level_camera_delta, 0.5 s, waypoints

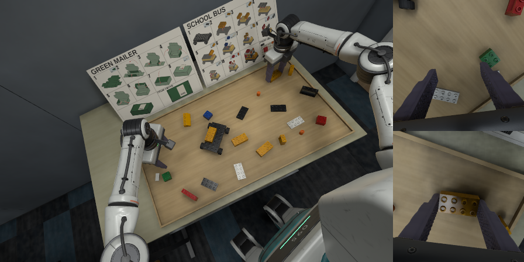R 231 787 607, 0 100 0, 83 0 56, 62. L -249 717 220, 0 100 0, -17 0 -99, 73. Base. Camera 811, -16 90 40, 98 17 0

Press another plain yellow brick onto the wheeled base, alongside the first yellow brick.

R500461500500500500490 L500500500500500500500 B500500500
